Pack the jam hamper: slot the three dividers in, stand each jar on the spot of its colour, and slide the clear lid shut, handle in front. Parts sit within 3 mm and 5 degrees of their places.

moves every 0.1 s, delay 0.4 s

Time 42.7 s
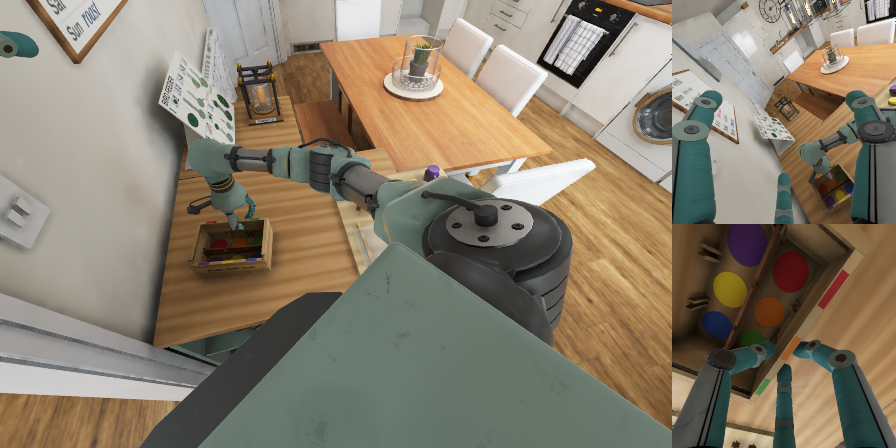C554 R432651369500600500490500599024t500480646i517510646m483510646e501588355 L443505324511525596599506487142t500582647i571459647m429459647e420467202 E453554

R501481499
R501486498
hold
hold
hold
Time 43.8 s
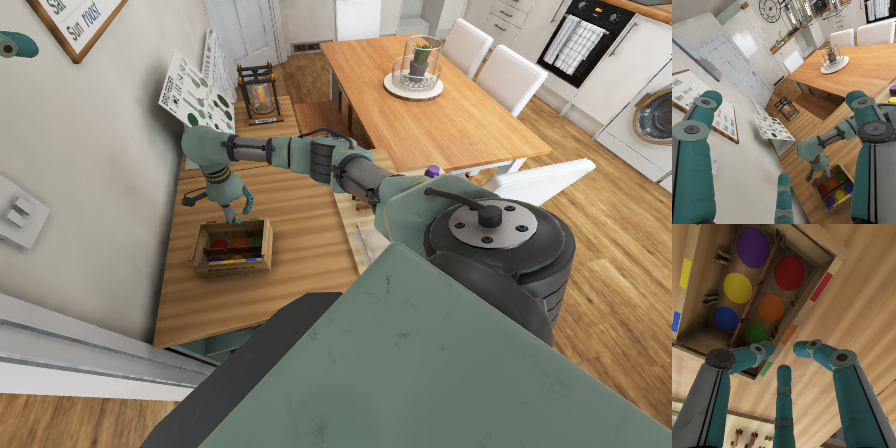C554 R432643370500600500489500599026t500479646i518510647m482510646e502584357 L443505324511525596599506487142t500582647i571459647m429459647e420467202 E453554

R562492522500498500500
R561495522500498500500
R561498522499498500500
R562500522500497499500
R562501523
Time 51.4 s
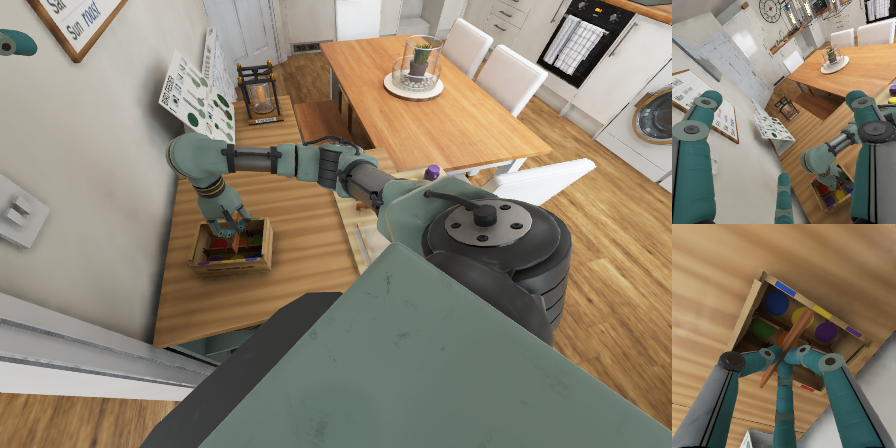C554 R435636352500600500400500491000t500490645i506504644m495504644e505588357 L443504324511525596599506487142t500582647i571459647m429459647e420467202 E453554

R500503501503501497500
R500511501
R500519500
R501525499
R501526499501500500500e498521487
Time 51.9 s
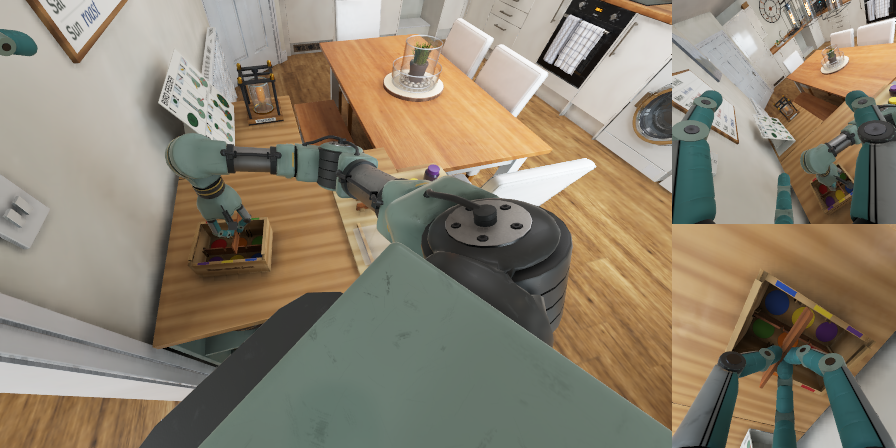C554 R435637352501600501400501491000t500490645i506504644m495504644e504588356 L443504324511525596599506487142t500582647i571459647m429459647e420467202 E453554

R501524499
R501521498
R501518499
R500515499
R501512499
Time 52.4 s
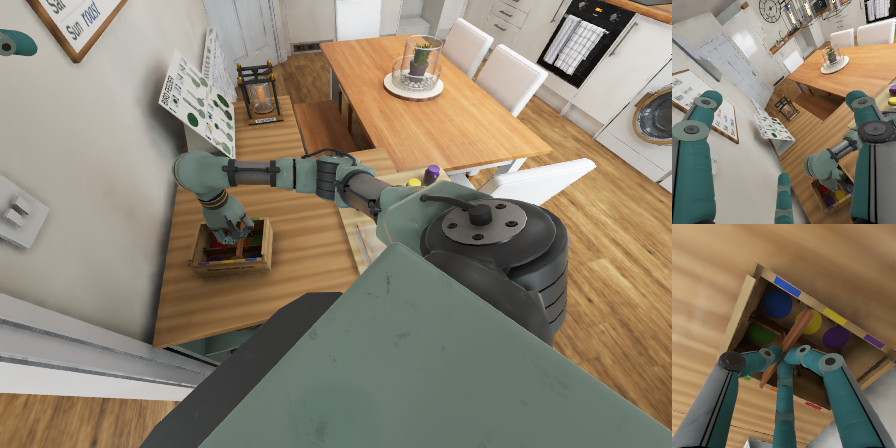C554 R435646353503600503400503492000t500490645i506504644m495504644e504593353 L443504324511525596599506487142t500582647i571459647m429459647e420467202 E453554

R500508499
R501505499
Rt500513493i486491490m515490489
R501500499t500504498i495497497m505496497
R500499499t500499500i501500500m499500500
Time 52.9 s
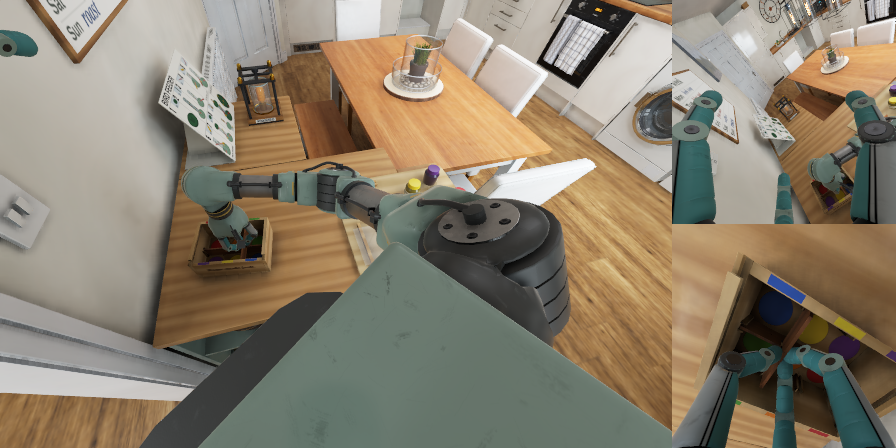C554 R435655353503600503400503492000t500490645i506504644m495504644e504598350 L443504324511525596599506487142t500582647i571459647m429459647e420467202 E453554

Rt500498500i502501500m498501500
Rt500498500i502501500m498501500
hold
hold
hold
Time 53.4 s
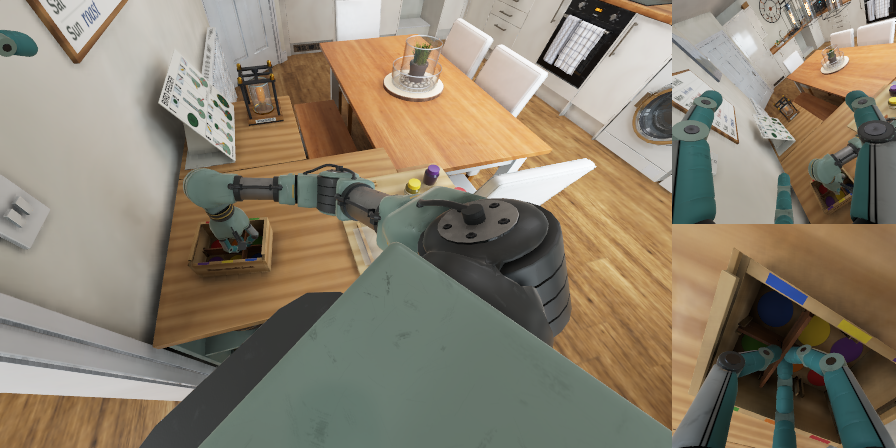C554 R435656353503600503400503492003t500488646i507505644m494505645e504599349 L443504324511525596599506487142t500582647i571459647m429459647e420467202 E453554

Rt500499500
Rt500499499
hold
Ri502501500m497502500
Rt500499501i503502501m495502501
Ri504502502m494502502
R501497499t500499502i504501502
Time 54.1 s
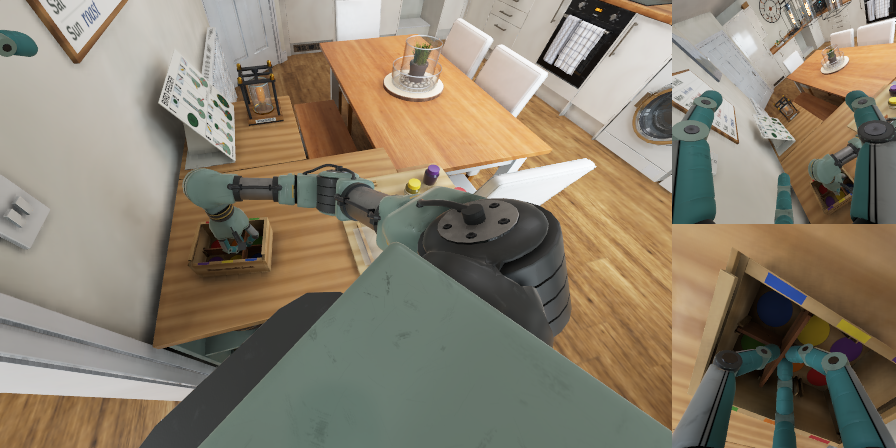C554 R435656353503600503400503492007t500486645i509506644m493506645e504599349 L443504324511525596599506487142t500582647i571459647m429459647e420467202 E453554

R501492499t500499501
R501485499
R500471499i501501500
R501460500t500496500i504502500m496502500
R505456503504497502500
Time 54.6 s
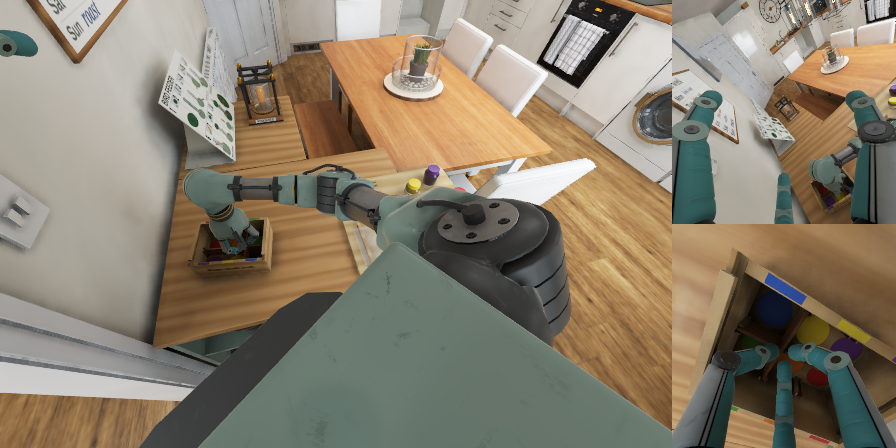C554 R435656353503600503400503492014t500485646i512508646m487508646e504599349 L443504324511525596599506487142t500582647i571459647m429459647e420467202 E453554

R512462506508494503500
R518472510513491504500
R521479512516489505500e525499509
R522484514517488506500
R522486514517488507500
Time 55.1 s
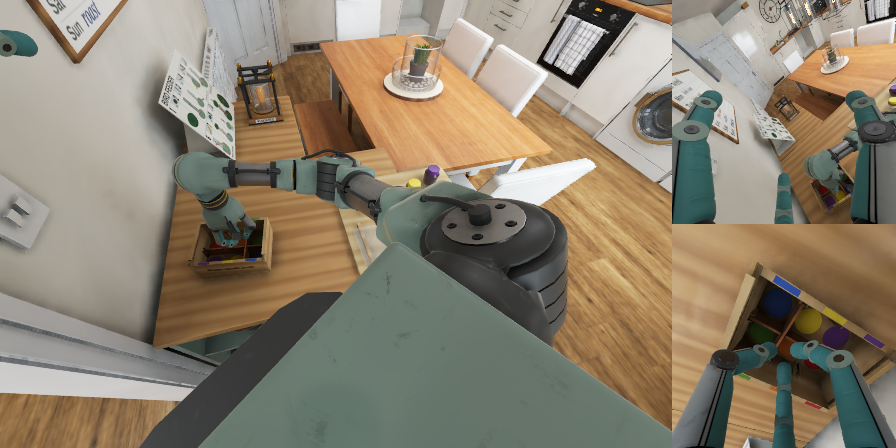C554 R436642353501600506401502490022t500481647i516509646m484509647e506590355 L443504324511525596599506487142t500582647i571459647m429459647e420467202 E453554

R522487514517488507500
R523488513517489506500
R524490514518488504500
R526492515518488502500
R527493516519488501500
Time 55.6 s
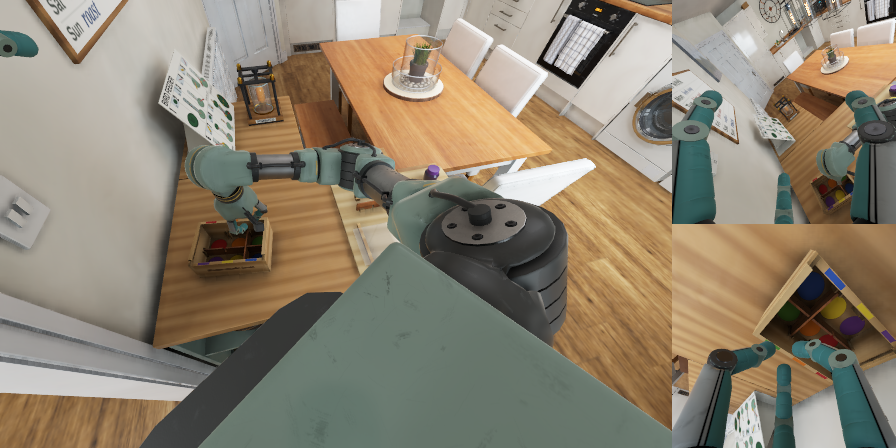C554 R444634360491596527403498474024t500480647i517510646m483510647e516590359 L443505324511525596599506487142t500582647i571459647m429459647e420467203 E453554

R528495516518488500500
R528497515518488500500
R528498515518488500500
R531499516517487498500
R535499518516486494500
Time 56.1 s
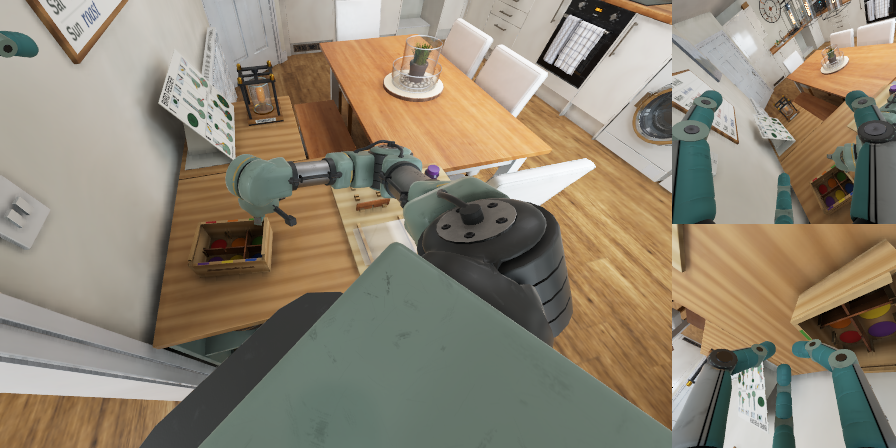C554 R455629368477582552411503455024t500480647i517510646m483510647e536592360 L443505324511525596599506487142t500582647i571459647m429459647e420467203 E453554

R539500518515486492500
R540501518514486491500
R540502517511486489500
R541502516507486487500
R541501515503486485500
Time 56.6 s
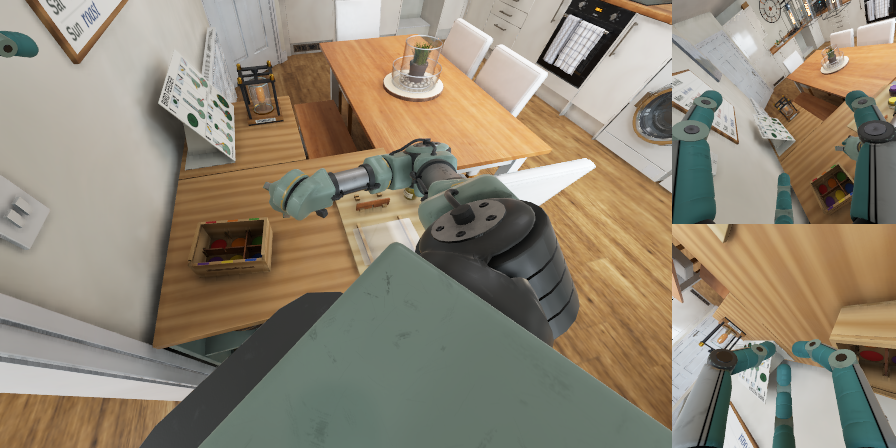C554 R467629376468569565421518442024t500480647i517510646m483510647e553589360 L443505324511525596599506487142t500582647i571459647m429459647e419467203 E453554

R541501513500486484500
R540501512498486483500
R538502510496486483500
R536503509493487484500
R533504508491488485500
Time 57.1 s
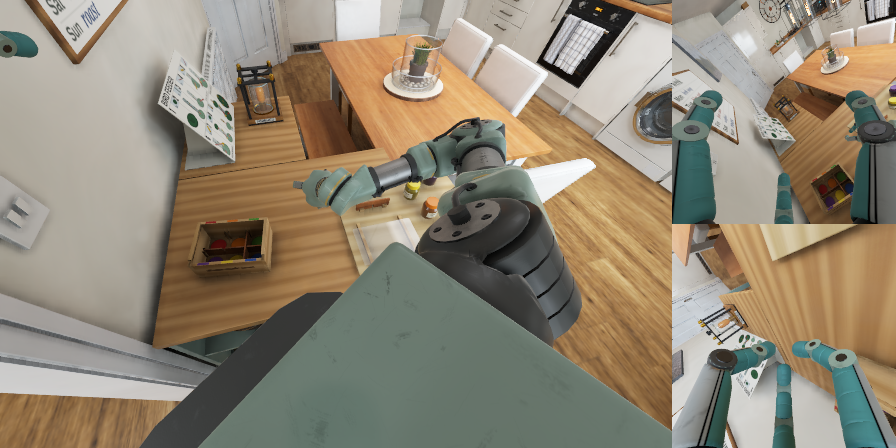C554 R486630384465565567441540430024t500480647i517510646m483510647e573576358 L443505324511525596599506487142t500582647i571459647m429459647e419467203 E453554

R532505507489488485500
R532506507489488485500
R532508506489488485500
R531510506488488486500
R529511505487488487500
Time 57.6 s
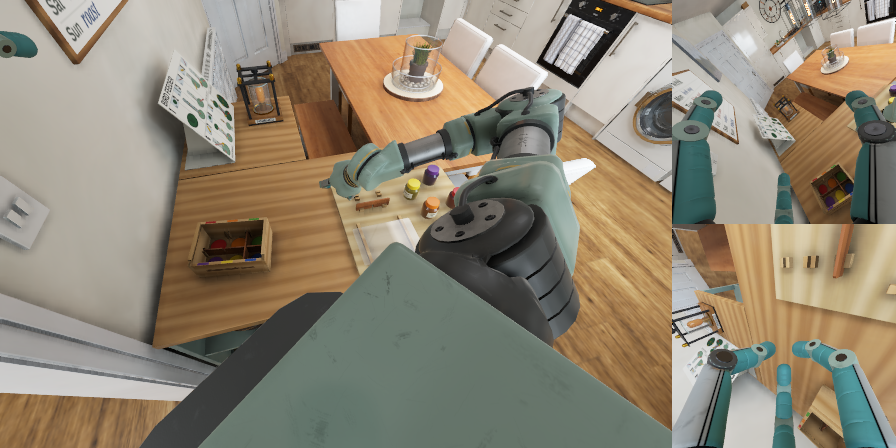C554 R503633389471578555468546417024t500480647i517510646m483510647e586561354 L443505324511525596599506487142t500582647i571459647m429459647e419467203 E453554

R527511505486488488500
R525512504485487488500
R525513503485487489500
R525514503485488489500
R524514503486489489500
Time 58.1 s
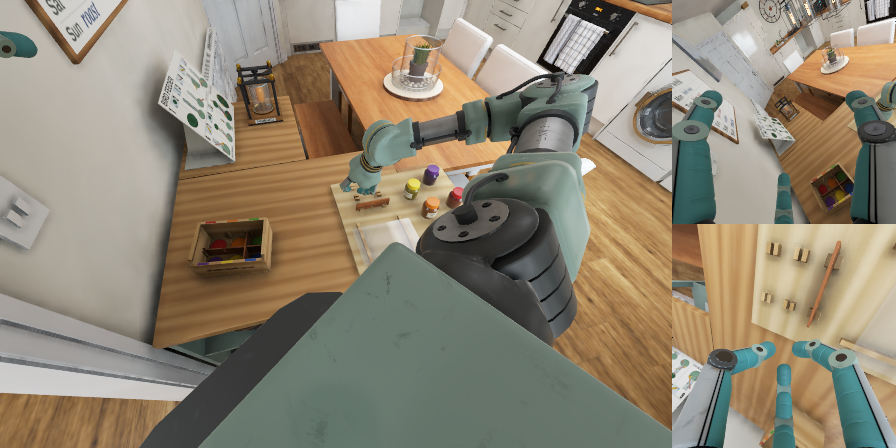C554 R517638391481592534494533406024t500480647i517510646m483510647e590555352 L443505324511525596599506487142t500582647i571459647m429459647e419467203 E453554

R520512502488490491500
R515509501491493493500
R509504500495496496500
hold
hold
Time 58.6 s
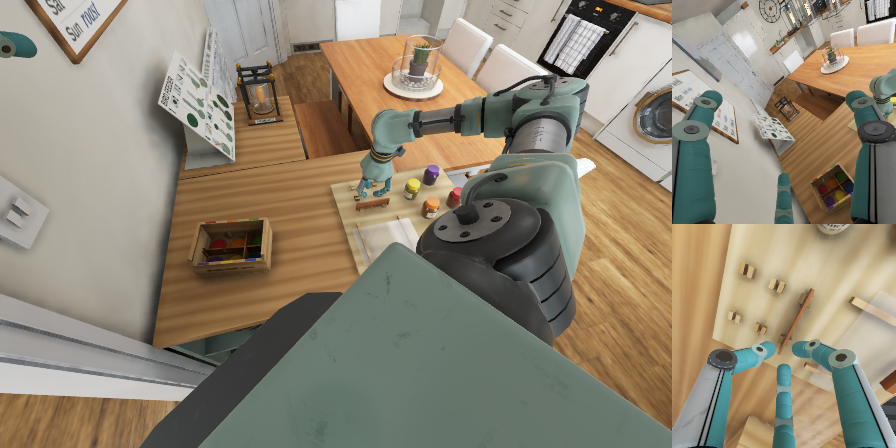C554 R529645393494599509516510402024t500480647i517510646m483510647e588557353 L443505324511525596599506487142t500582647i571459647m429459647e419467202 E453554

hold
hold
R498500500
R497503500500499500500
R498508500
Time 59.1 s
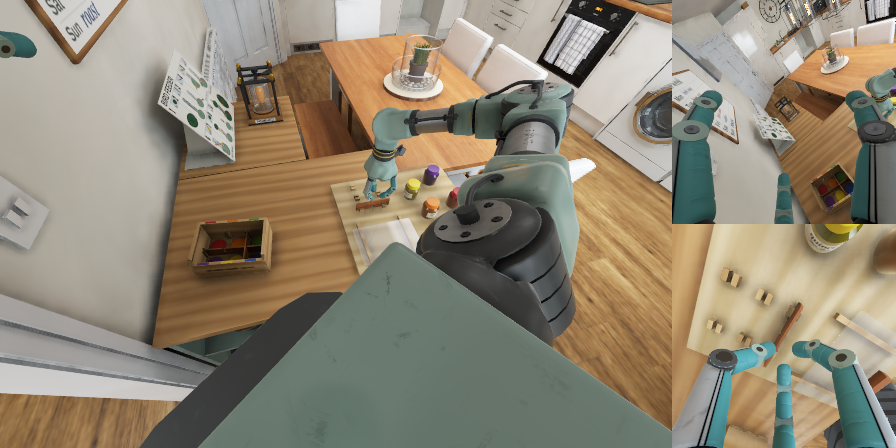C554 R534647393500600500523500403024t500480647i517510646m483510647e586559355 L443505324511525596599506487142t500582647i571459647m429459647e419467202 E453554

R499514499
R500517499
R501518499t500504500i497499500m504498500
R500514498t500505500i492496500
R500510498t500505500i494497500m505497500
R500505498t500505500m505497500
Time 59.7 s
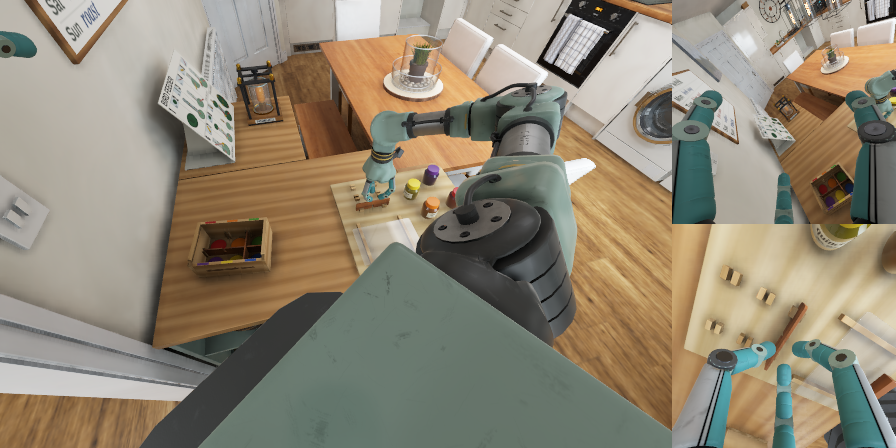C554 R533650394500600500524500403024t500480647i517510646m483510647e584561355 L443505324511525596599506487142t500582647i571459647m429459647e419467202 E453554

R500502499t500505500i497498500m505497500
R500500499t500504498i495497497m505497497
Rt500512494i484490491m516491490
Rt500519488i476486482m523486482
hold
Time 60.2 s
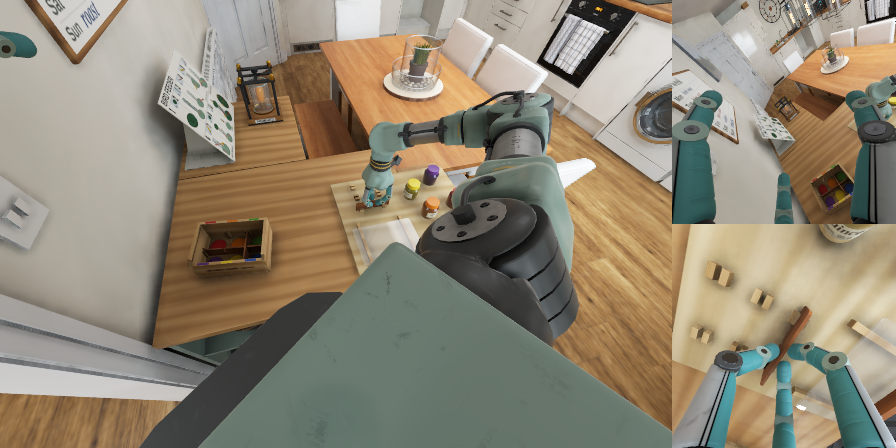C554 R533657394500600500524500403012t500486647i511507646m488507647e582564356 L443505324511525596599506487142t500582647i571459647m429459647e419467202 E453554

Rt500519489i479487484m520488485
Rt500518489m519488485
R500495498
R500490498i481487485
R500483499t500517490i481488485
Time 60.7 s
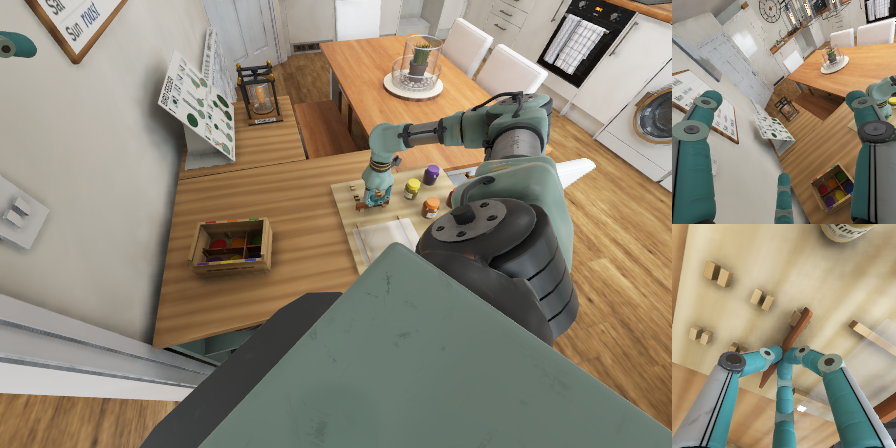C554 R533657394500600500524500403000t500490645i505504644m495504644e582564356 L443505324511525596599506487142t500582647i571459647m429459647e419467202 E453554

R500478499m518488486
R501474499
R500474498
R500481498i481488486
Rm518489486
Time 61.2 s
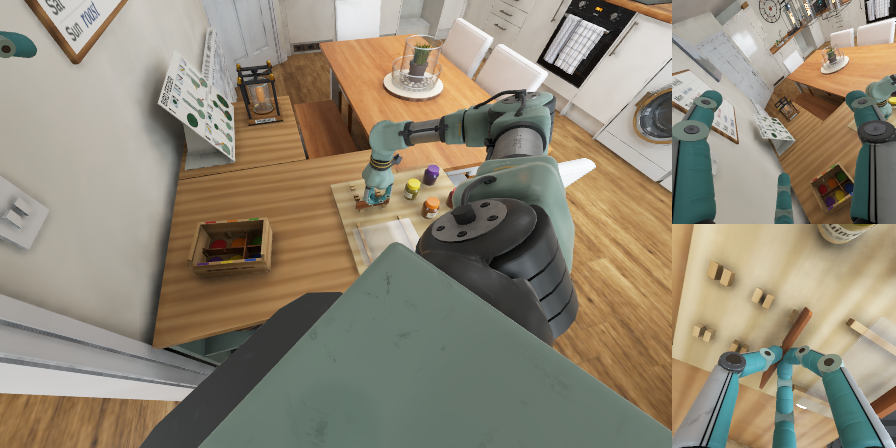C554 R533655394500600500524500403000t500490645i505504644m494504644e583563356 L443505324511525596599506487142t500582647i571459647m429459647e419467202 E453554

Ri482488486
hold
Rm518489487
R500496499t500516491
R498484498m517489487
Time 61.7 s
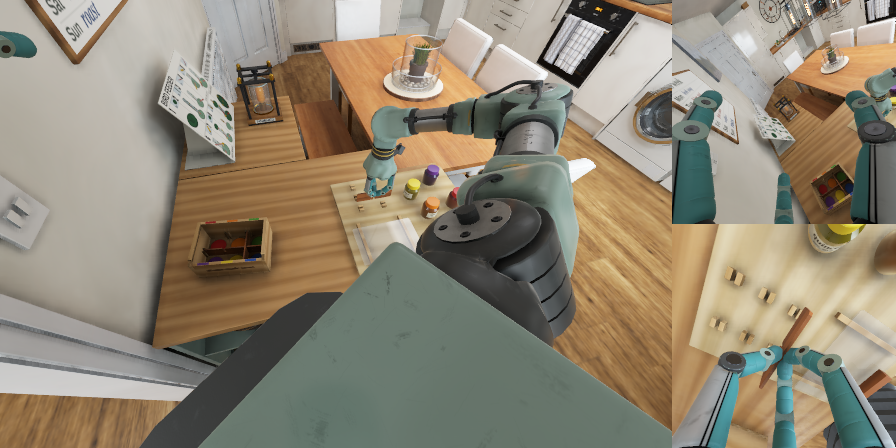C554 R533646394500600500524500403000t500490645i505504644m494504644e585559355 L443505324511525596599506487142t500582647i571459647m429459647e419467202 E453554

R495472497500501500500
R484466493500506500500
R473470488500512500500i483489487
R461480483500518500500
R454490481500521500500m517489488
R450496480500522500500
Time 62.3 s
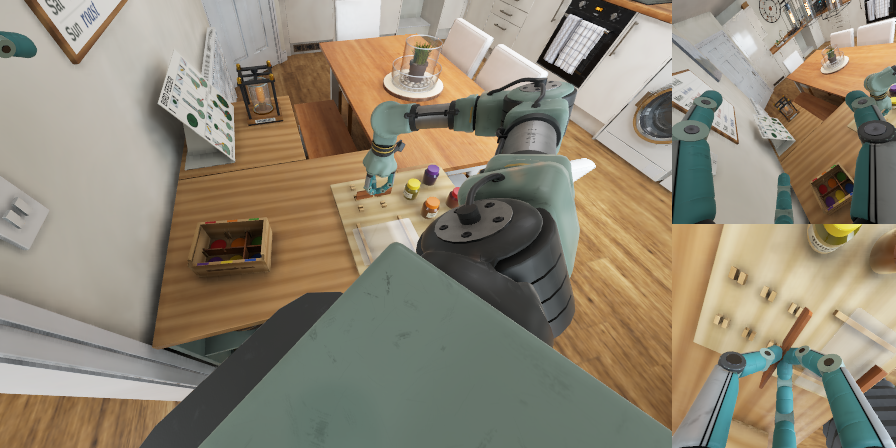C554 R532642393500600500523500403000t500490645i505504644m494504644e586558354 L443505324511525596599506487142t500582647i571459647m429459647e419467202 E453554

R449498479500522500500e465514516
R449498479500522500500t500515491
R449498479500523500500m516490488
R450498479500523500500i484489488
R449498478500523500500
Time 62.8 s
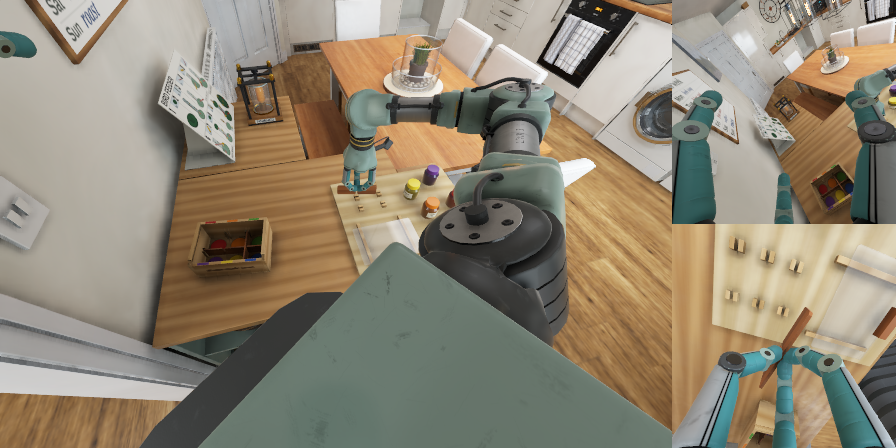C554 R515634387500600500498500400000t500490645i505504644m494504644e578561359 L443505324511525596599506487142t500582647i571459647m429459647e419467202 E453554

R449498478500522500500
R449498479500522500500
R450499479500523500500
R450500479500523500500
R449500479500523500500
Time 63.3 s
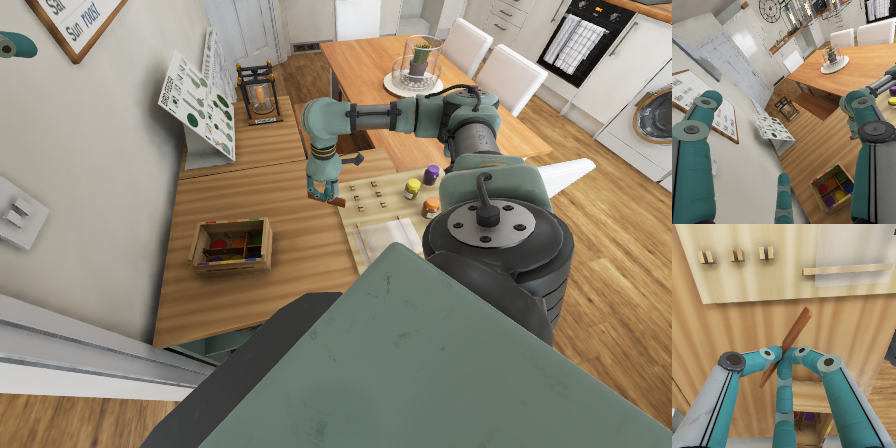C554 R490634378500600500460500408000t500489645i505504644m494504644e557568366 L443505324511525596599506487142t500582647i571459647m429459647e419467202 E453554

R449499479500522500500
R449499479501522501500
R450500478501522501500
R449501478500522501500
R448501478500522500500
